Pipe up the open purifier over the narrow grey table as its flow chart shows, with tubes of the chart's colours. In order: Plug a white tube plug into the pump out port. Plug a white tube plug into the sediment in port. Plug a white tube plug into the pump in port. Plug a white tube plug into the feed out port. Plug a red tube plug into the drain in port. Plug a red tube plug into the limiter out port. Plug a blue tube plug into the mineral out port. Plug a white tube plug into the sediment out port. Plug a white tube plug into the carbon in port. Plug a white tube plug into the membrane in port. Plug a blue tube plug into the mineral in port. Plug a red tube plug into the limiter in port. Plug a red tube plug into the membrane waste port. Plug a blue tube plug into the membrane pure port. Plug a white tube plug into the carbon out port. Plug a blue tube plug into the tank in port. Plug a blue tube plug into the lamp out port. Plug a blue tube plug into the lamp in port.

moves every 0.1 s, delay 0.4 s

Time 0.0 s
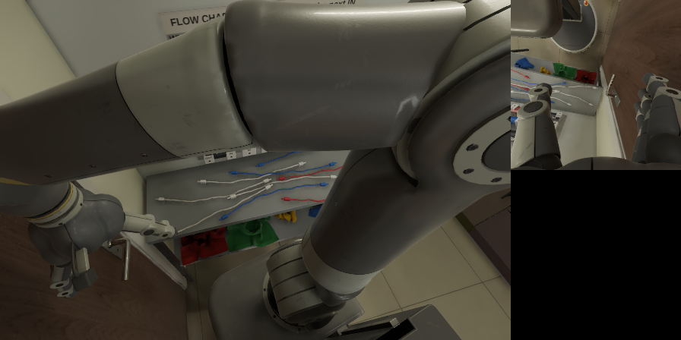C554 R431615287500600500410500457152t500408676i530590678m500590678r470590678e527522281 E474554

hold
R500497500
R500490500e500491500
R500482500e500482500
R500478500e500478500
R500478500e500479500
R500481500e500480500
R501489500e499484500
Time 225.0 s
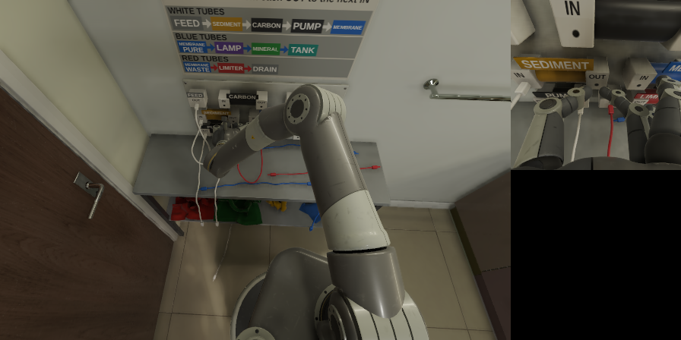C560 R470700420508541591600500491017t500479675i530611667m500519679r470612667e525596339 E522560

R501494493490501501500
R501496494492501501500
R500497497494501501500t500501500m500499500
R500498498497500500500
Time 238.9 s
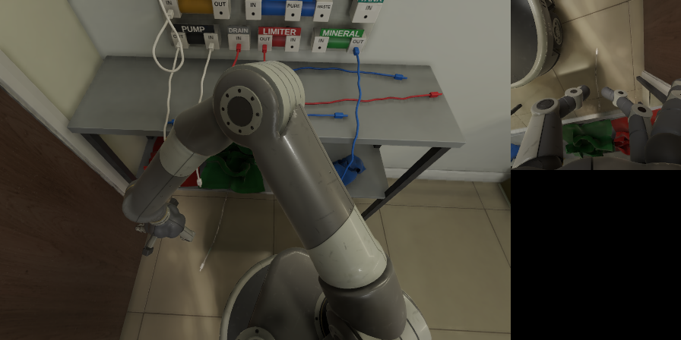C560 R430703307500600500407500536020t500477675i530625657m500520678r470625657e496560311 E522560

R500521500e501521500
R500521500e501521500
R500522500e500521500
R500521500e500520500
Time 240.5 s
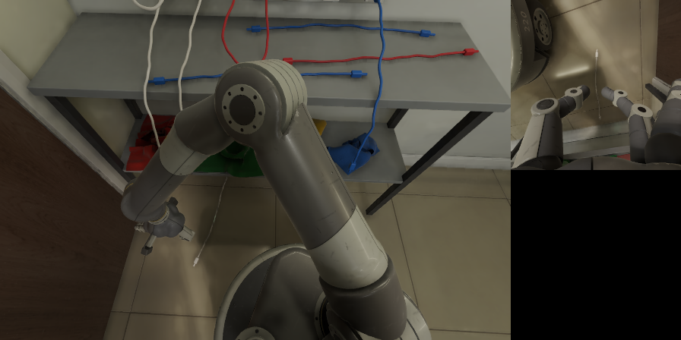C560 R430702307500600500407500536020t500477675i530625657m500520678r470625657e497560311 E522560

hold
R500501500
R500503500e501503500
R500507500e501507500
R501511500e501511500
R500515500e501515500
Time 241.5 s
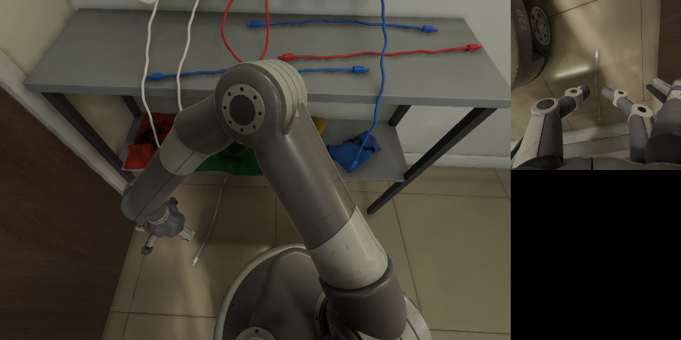C560 R430702307500600500407500536020t500477675i530625657m500520678r470625657e497560311 E522560

R500522500e500521500
R500522500e500521500
R500522500e500521500
R500521500e501520500
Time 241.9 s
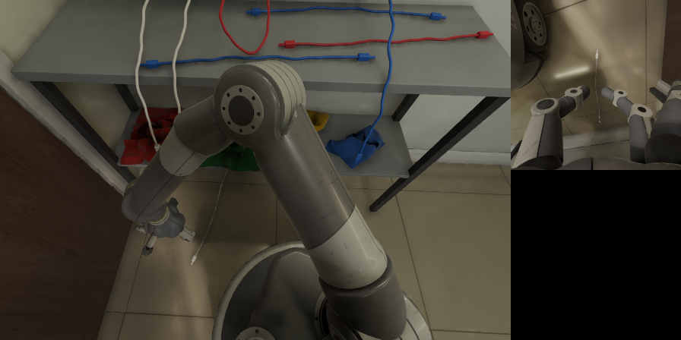C560 R430703307500600500407500536020t500477675i530625657m500520678r470625657e496561311 E522560

R500521500e501520500
R501519500e501519500
R501518500e501518500
R500518500e501518500
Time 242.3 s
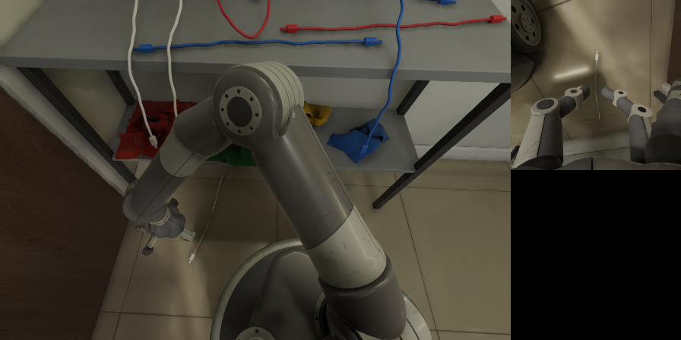C560 R430703307500600500407500536020t500477675i530625657m500520678r470625657e496562311 E522560

R500520500e500520500
R500520500e500520500
R500519500e501519500
R500520500e500520500
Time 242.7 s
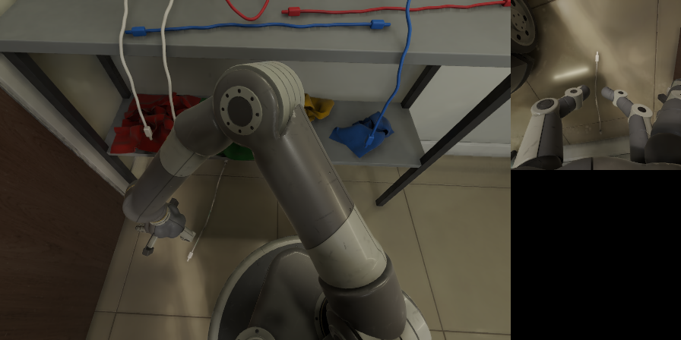C560 R430703307500600500407500536020t500477675i530625657m500520678r470625657e496561311 E522560

R500520500e500520500
R500521500e500520500
R500519500e501519500
R500519500e501519500
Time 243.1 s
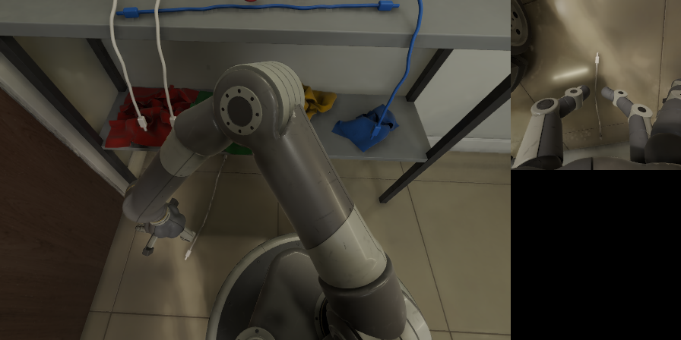C560 R430703307500600500407500536020t500477675i530625657m500520678r470625657e496561311 E522560

R500519500e500519500
R500519500e500519500
R500519500e500519500
R500519500e501519500
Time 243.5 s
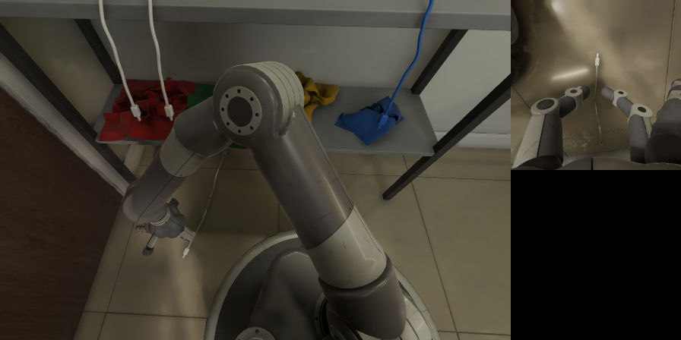C560 R430703307500600500407500536020t500477675i530625657m500520678r470625657e496561311 E522560

R500520500e500520500
R500519500e500519500
R500518500e500518500
R500518500e501518500
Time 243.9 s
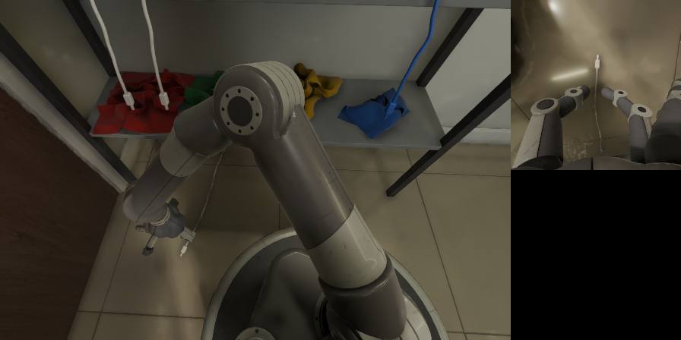C560 R430703307500600500407500536020t500477675i530625657m500520678r470625657e496561311 E522560

R500518500e501518499
R500515500e503516498
R500510500e503512499
R500506500e502507500
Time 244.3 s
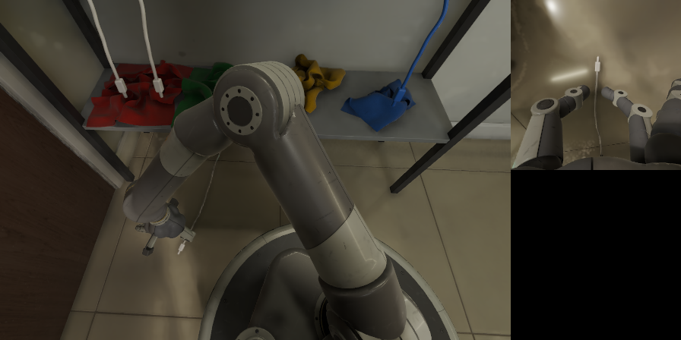C560 R430703307500600500407500536020t500477675i530625657m500520678r470625657e496561311 E522560

hold
hold
hold
R498509497
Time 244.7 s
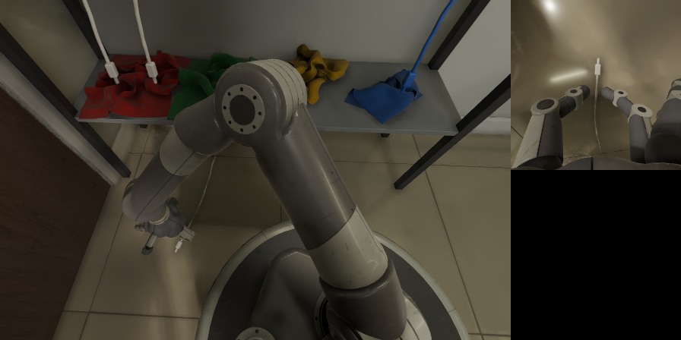C560 R430701307500600500407500536020t500477675i530625657m500520678r470625657e497560311 E522560

R496518495
R495528493500499501500
R495533492
R497527493
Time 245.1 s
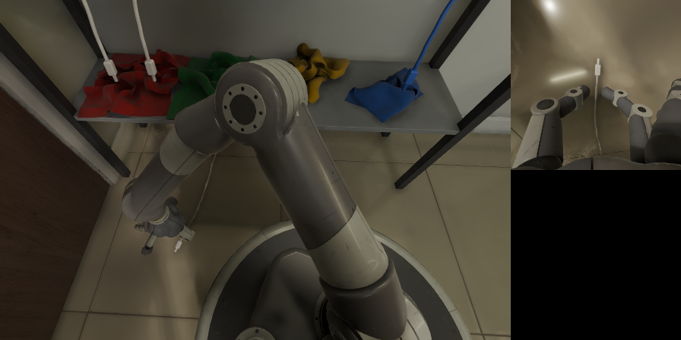C560 R430702307500600500407500536020t500477675i530625657m500520678r470625657e497560311 E522560

R498516497e488508496
R499508500e493503496
R500506500e497503499
Rt500501500i500499501m500497499r500499501e498503501
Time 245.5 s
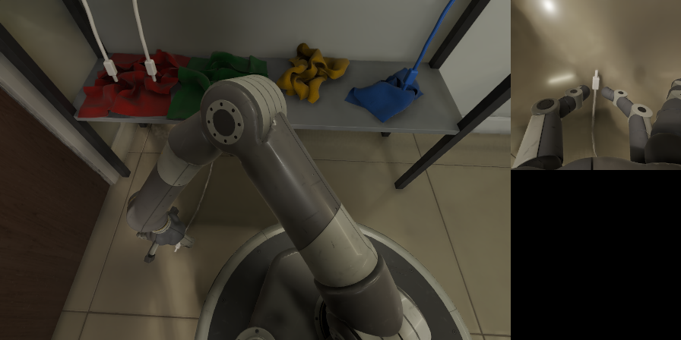C560 R428713304500600499406500535020t500477675i530625657m500520678r470625657e490567312 E522560

Rt500505499i500496503m500493498r500495504
Rt500508498i500493506m500487496r500493506
Rt500509497i500493506m500487495r500493506
Rt500500501i500503497m500507502r500504497
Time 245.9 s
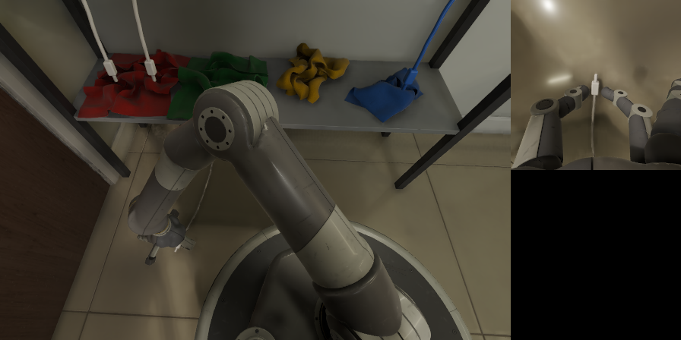C560 R427716304500600500406500535020t500476675i530625657m500520677r470625657e487569311 E522560

Rt500499502m500511504
Rm500512504
Rm500505502
Rt500500502m500505502
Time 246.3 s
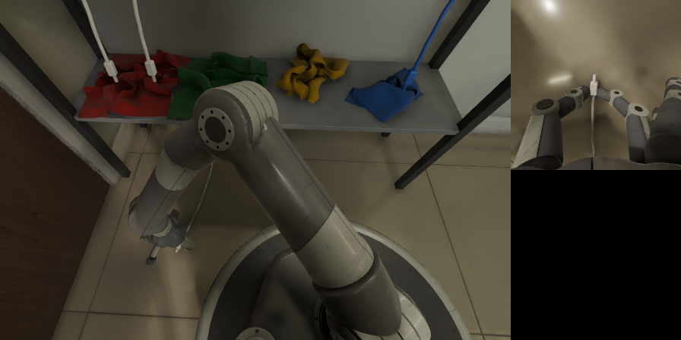C560 R427717304501600499406501535010t500478674i530619662m500512675r470618662e487570312 E522560

Rm500505501
Rt500503501m500498501
R500507500t500505500m500496500
R500507500499500502500t500506500m500495500
R501508500m500494500
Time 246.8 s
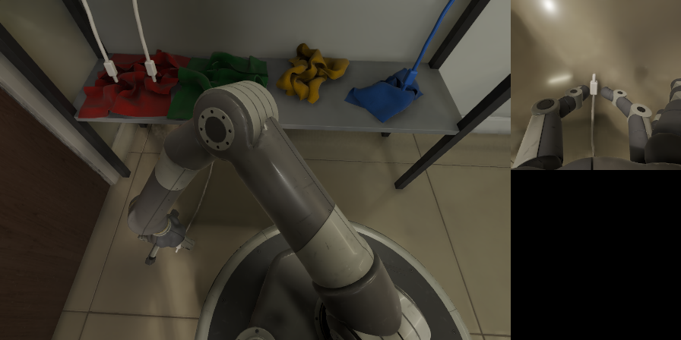C560 R427716304500600500406501535019t500477676i530624657m500520678r470624657e487570312 E522560

R500507501499501502500m500494500
R500507501498500503500t500506500m500494500
R500507501497501504500t500507499m500494499
R497506504497507508500t500503499m500498499
R494505506497512511500t500505498i500499502m500494497r500499501
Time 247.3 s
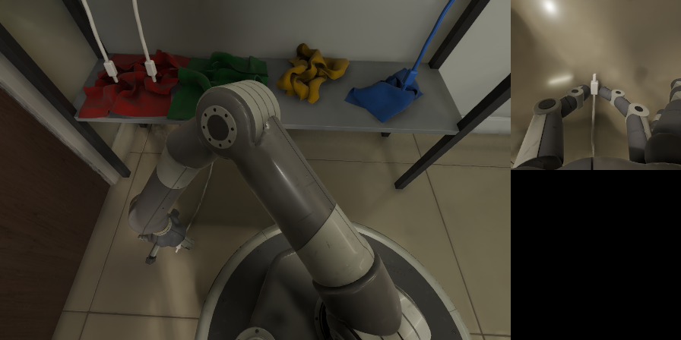C560 R427716304500600498406501535014t500478676i530624657m500516678r470625657e488570313 E522560

R493505507495513514500t500509497i500495504m500490496r500496504
R493505507494513515500t500513496i500493506m500489495r500491507
R493505508494513515500i500492506r500491507
R493505508493512514500i500492506r500492506
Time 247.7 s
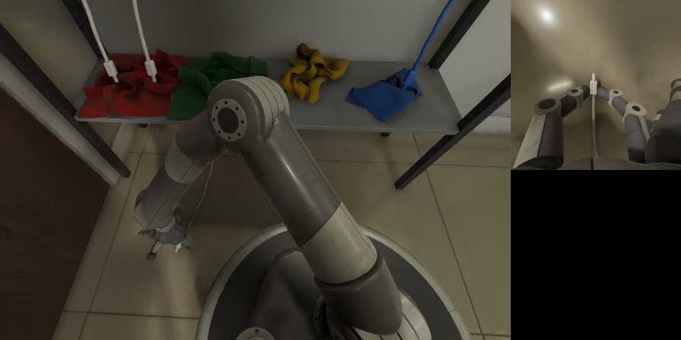C560 R427716305494600494409497542013t500476677i530624657m500512678r470625657e492570315 E522560

R492505508493512514500i500492506r500492506
R492506508493513514500i500492505r500492505
R493506508493513514500i500492505r500492505
R493506508493513514500i500492505r500492505
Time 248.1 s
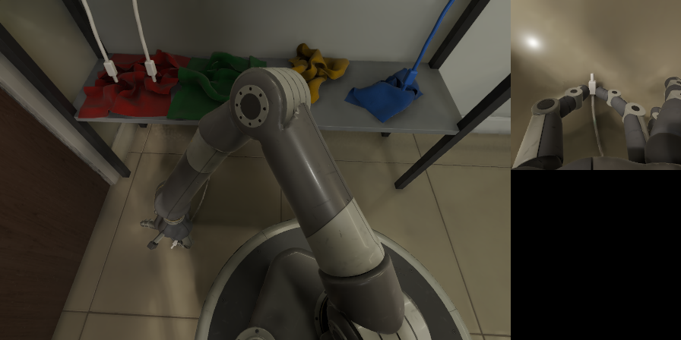C560 R425715307477597489419488557009t500477676i530618662m500509677r470617664e500570321 E522560

R492506508494513514500i500492505r500492505
R492506507496513515500i500492505r500493504e500508504
R492506508497513515500i500491504e496509502
R493506508497512515500e495512503
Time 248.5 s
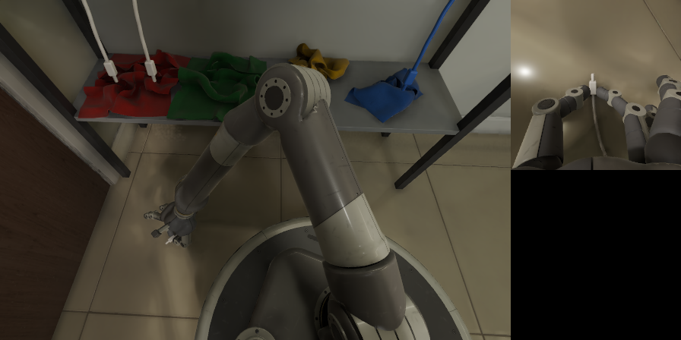C560 R422715310456588484436482574009t500478676i530607669m500510677r470607670e510574328 E522560

R493506507497512515500e495516505
R492506507498513515500i500499501r500498501e494519506
R492506507499513515500e496525508
R493507507500513514500e500530510
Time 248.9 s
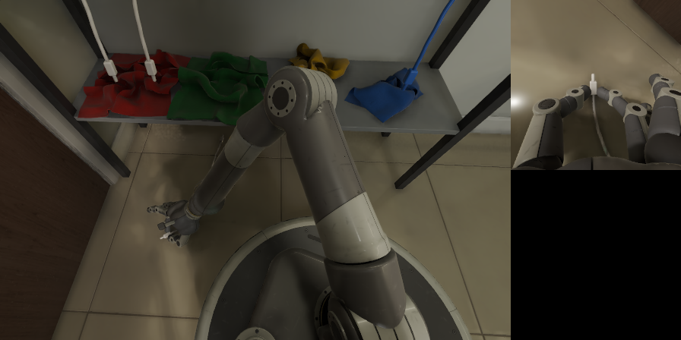C560 R419715313436576487455477586008t500480675i530597675m500511677r470599675e514578331 E522560

R493507507498513514500e505535512
R492508508497513514500e506539512
R491508508497513514500e507542511
R492508507497512512500
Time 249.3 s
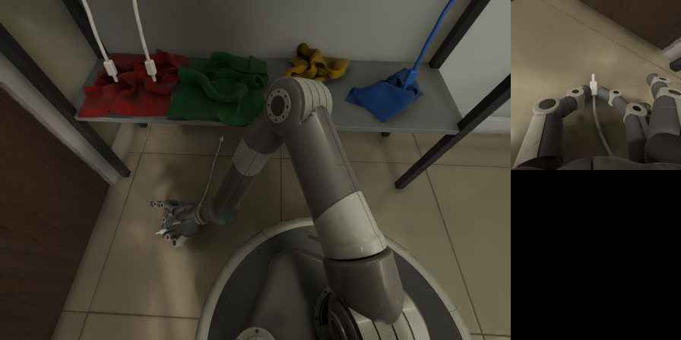C560 R416716316420560497477474594008t500480675i530595676m500512678r470598675e514585334 E522560

R495506505499508508500
hold
hold
hold
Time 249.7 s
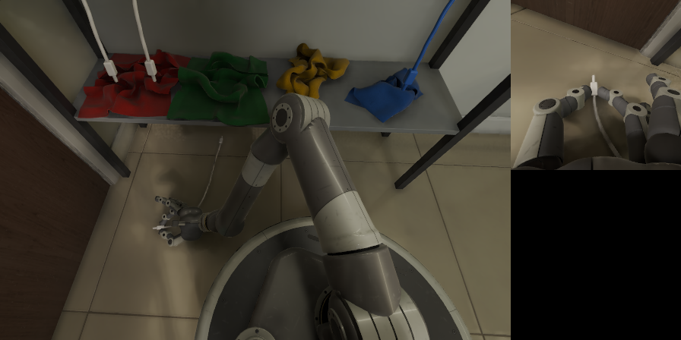C560 R413717318410543509499477597008t500481675i530595676m500512678r470598676e518601339 E522560

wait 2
R498494500499501497500t500510497i500501499m500484494r500500499
R498482498498502495500t500517493i500504498m500474487r500502499
R499467490495503494500t500523490i500503498m500466481r500501499e494454490
R502458481492504492500i500501500r500499500e495441484
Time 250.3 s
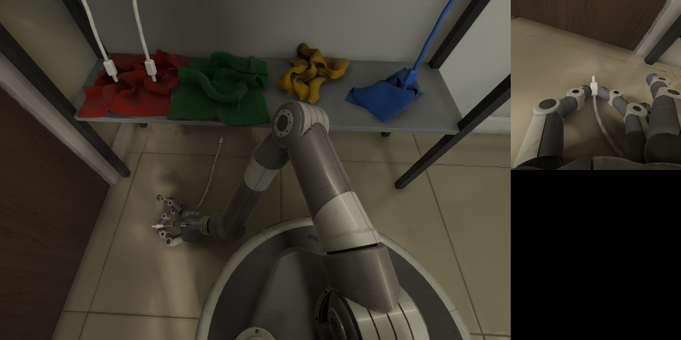C560 R412717319409539513504478597008t500481675i530595676m500512678r470598676e519607340 E522560

R504457473490505491500i500498501m500466481r500497501e493438478
R505462467489505492500e491443474
R505471471490504494500t500522490i500498501r500498501e489453473
R504480479493503496500e488464476
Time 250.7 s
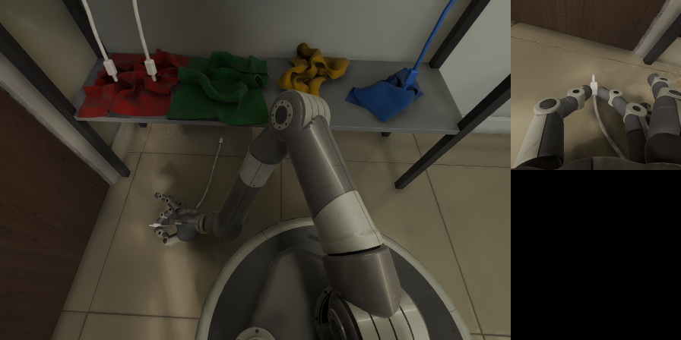C560 R412709317412545513506483598007t500481675i530598675m500512678r470599675e517595337 E522560

R502490489496502498500e492481485
Re497495495
hold
hold
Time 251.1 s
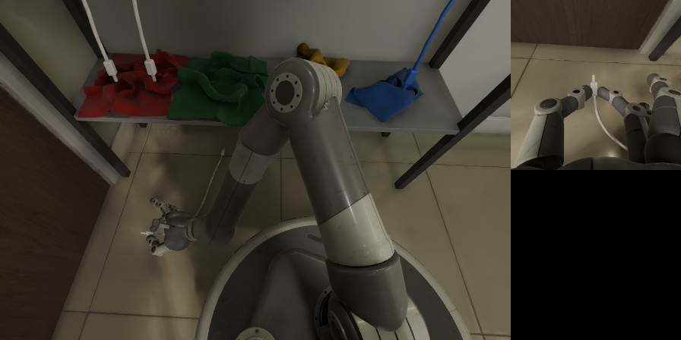C560 R414693305418556511512497599007t500482675i530596676m500512678r470596676e513570327 E522560

hold
hold
R499499500
hold
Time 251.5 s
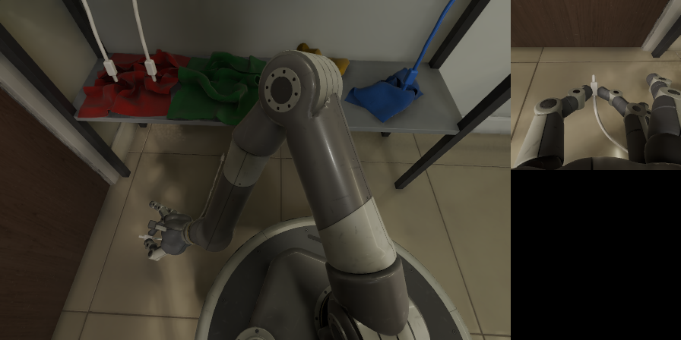C560 R415691302419558511513500599007t500482675i530595676m500512678r470595676e511565323 E522560

hold
hold
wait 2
R500498500
R500495500e500495501
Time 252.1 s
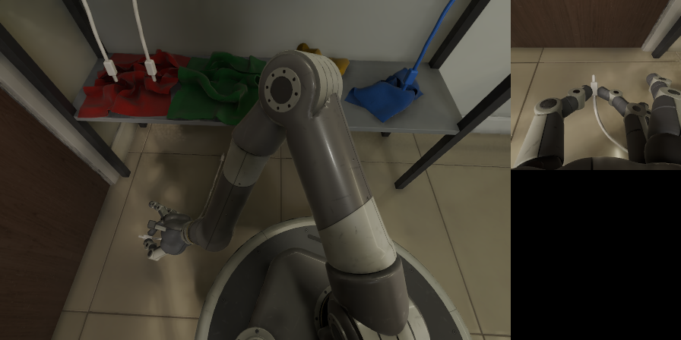C560 R414691302419558511513500599007t500482675i530595676m500512678r470595676e511565323 E522560

R500490500e500491501
R500487501e500487501
R500483500e500483500
R500479500e500479499
R500476500e501475497
R500477500e501477498
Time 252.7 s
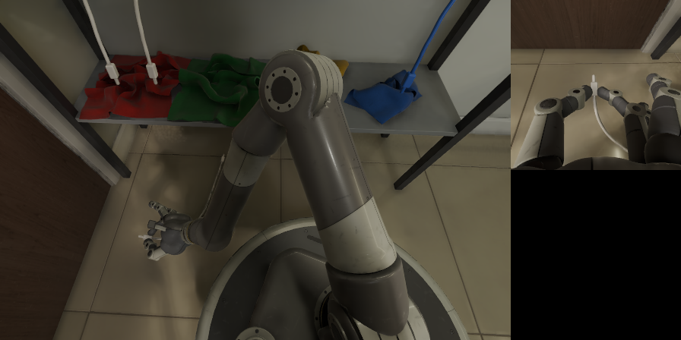C560 R414691302419558511513500599007t500482675i530595676m500512678r470595676e512565323 E522560

R500479500e501479499
R500480500e500480499
R501482500e500482501
R501481500e500482501
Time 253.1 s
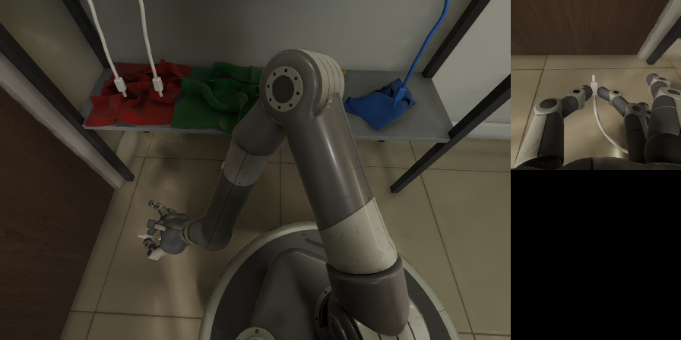C560 R414689302419558511513500599007t500482675i530595676m500512678r470595676e512564322 E522560

R500480500e500480500
R500480500e499481500
R500480500e499480500
R500479500e500479500
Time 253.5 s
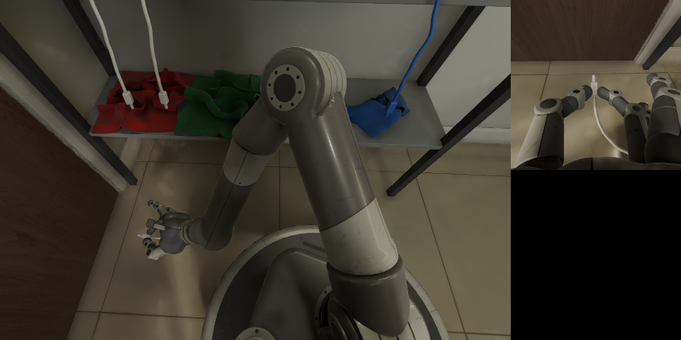C560 R414689302419558511513500599007t500482675i530595676m500512678r470595676e512564322 E522560

R500479500e500480500
R500479500e500479500
R500480500e499480500
R500479500e500480500
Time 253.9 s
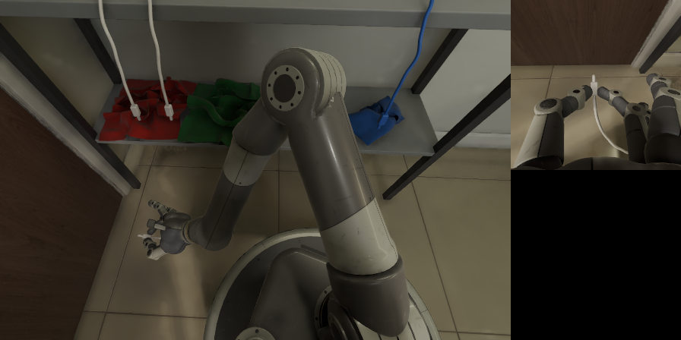C560 R415689302419558511513500599007t500482675i530595676m500512678r470595676e512564322 E522560

R500480500e500481500
R500481500e500481500
R500480500e500481500
R500479500e500479500
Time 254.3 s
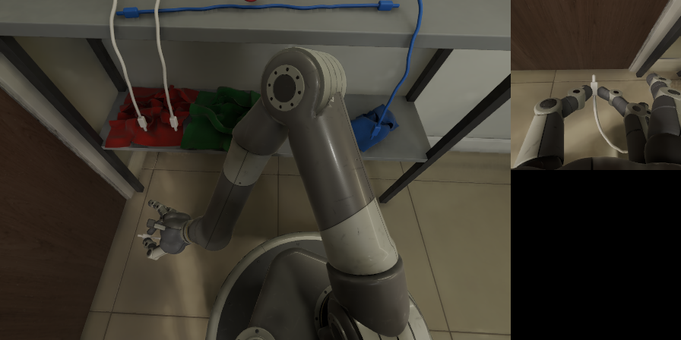C560 R414689302419558511513500599007t500482675i530595676m500512678r470595676e512564322 E522560

R500479500e500479500
R500480500e500480500
R500481500e500481500
R500482500e499482500
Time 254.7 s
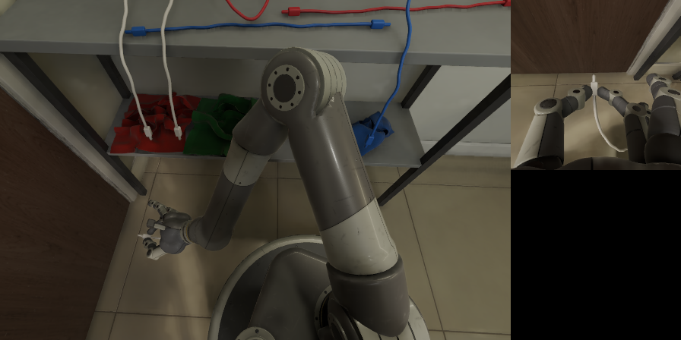C560 R414689302419558511513500599007t500482675i530595676m500512678r470595676e512564322 E522560

R500481499e500481500
R500480499e500481500
R500481500e500481500
R500481500e500481500
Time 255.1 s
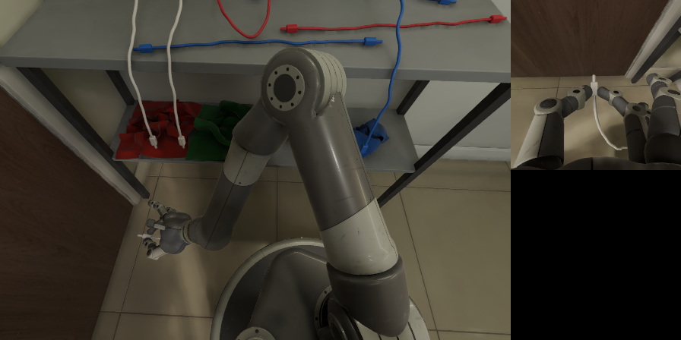C560 R414689302419558511513500599007t500482675i530595676m500512678r470595676e512563322 E522560

R500482500e500482501
R500484500e499484502
R500488500e498488504
R500492500e499492503
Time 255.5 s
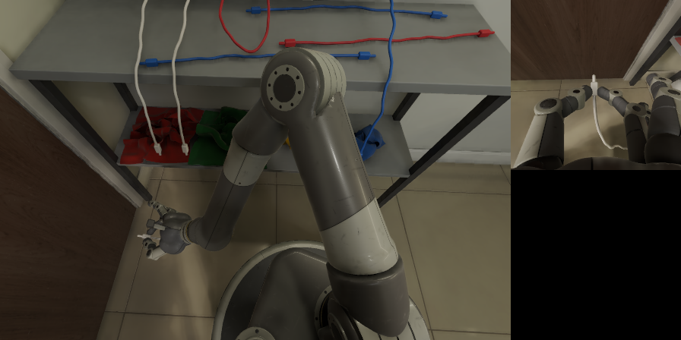C560 R414689302419558511513500599007t500482675i530595676m500512678r470595676e512564322 E522560

hold
hold
hold
hold
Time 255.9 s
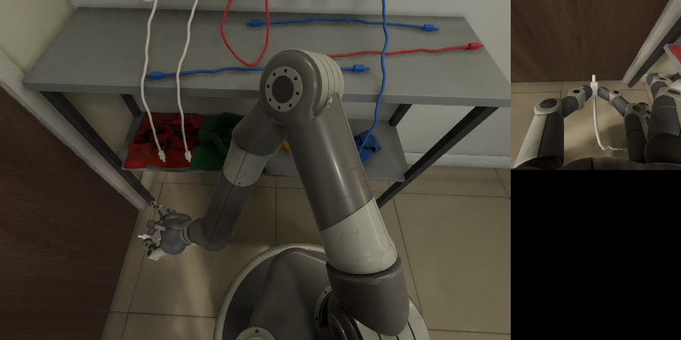C560 R414691302419558511513500599007t500482675i530595676m500512678r470595676e512565323 E522560

R500498500
R500496500e500496499
R501493500e500493500
R501489500e500489500
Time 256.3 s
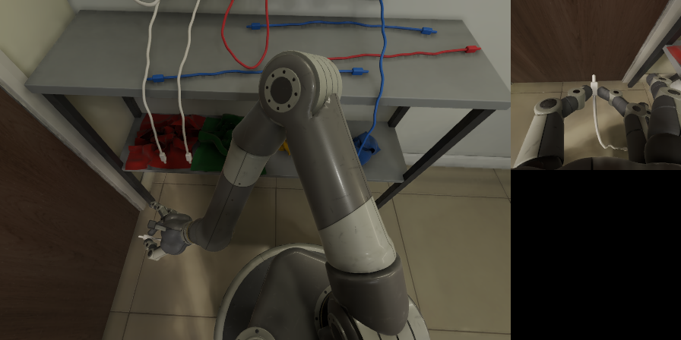C560 R414691302419558511513500599007t500482675i530595676m500512678r470595676e512566323 E522560

R500485500e500485500
R500481500e500481499
R500477500e501477498
R500474500e502474497
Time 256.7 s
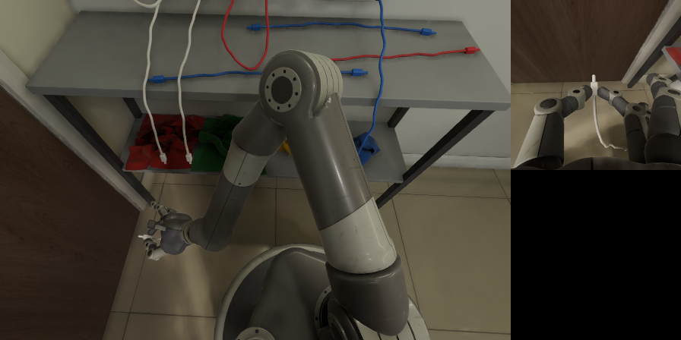C560 R414691302419558511513500599007t500482675i530595676m500512678r470595676e512565323 E522560

R500476500e501476498
R500480500e500480500
R500481500e499481500
R500480500e500480500
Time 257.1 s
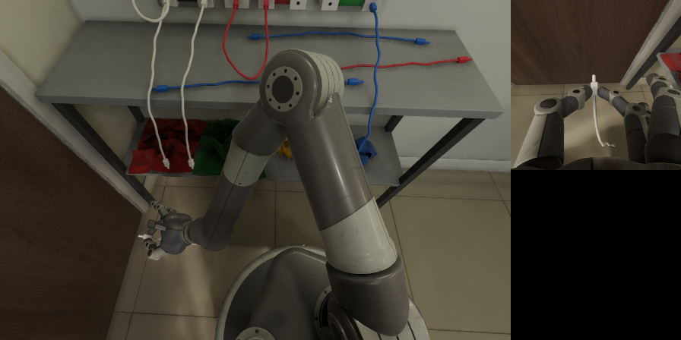C560 R415690302419558511513500599007t500482675i530595676m500512678r470595676e512563322 E522560

R500479500e500480500
R501479500e500479500
R501479500e500479500
R500480499e499480500
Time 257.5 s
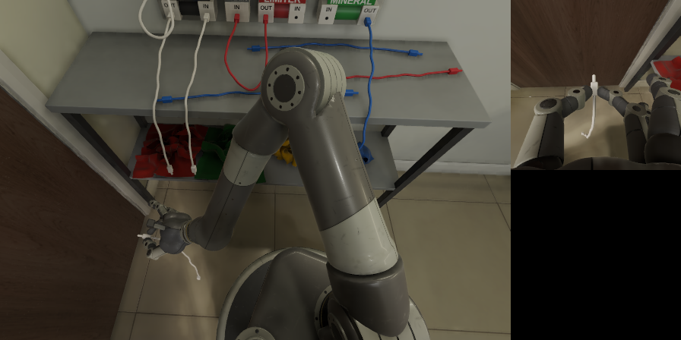C560 R414689302419558511513500599007t500482675i530595676m500512678r470595676e512564322 E522560

R500479500e500479500
R500479500e500480500
R500479500e500479500
R500480500e500480500
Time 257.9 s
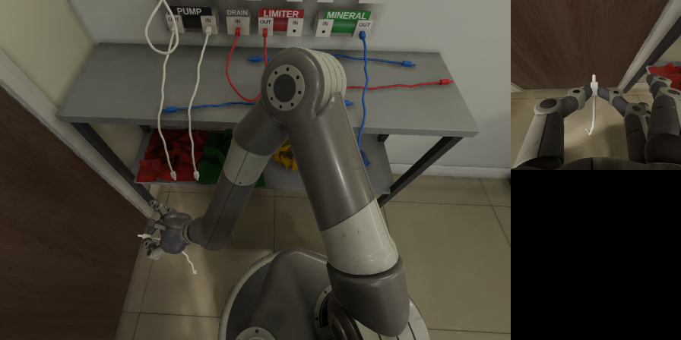C560 R415689302419558511513500599007t500482675i530595676m500512678r470595676e512564322 E522560

R500481500e500481500
R500481500e500482500
R500480500e500480500
R500480500e499480500
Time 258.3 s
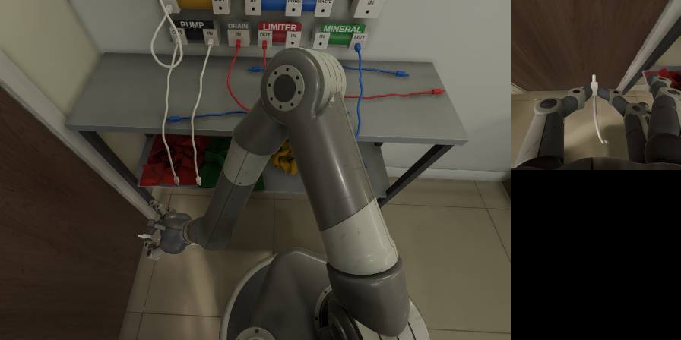C560 R414689302419558511513500599007t500482675i530595676m500512678r470595676e512564322 E522560

R500480500e499480500
R500478500e500479500
R500479499e500479500
R501479499e500479500
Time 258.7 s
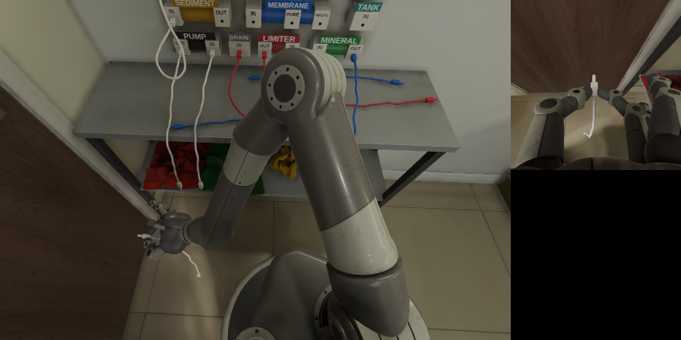C560 R414689302419558511513500599007t500482675i530595676m500512678r470595676e512562322 E522560

R501479500e500479500
R500478500e500479500
R500479500e500479500
R500479500e500479500
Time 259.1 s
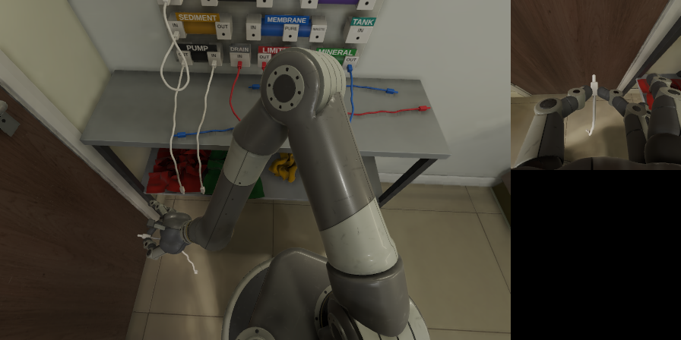C560 R414689302419558511513500599007t500482675i530595676m500512678r470595676e512564322 E522560

R500481500e499481501
R500484500e498485503
R500488500e499489503
R500492500e499493501
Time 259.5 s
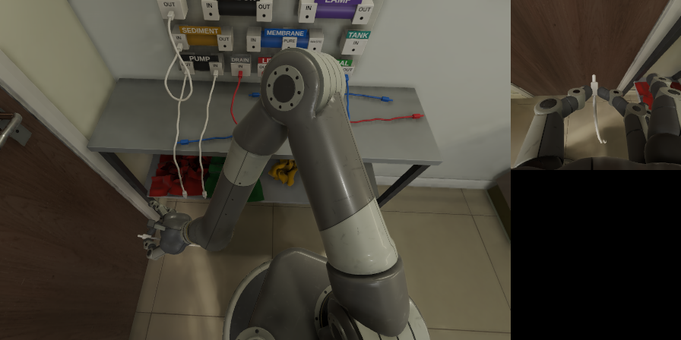C560 R415689302419558511513500599007t500482675i530595676m500512678r470595676e512564322 E522560

Re500497499
hold
hold
hold
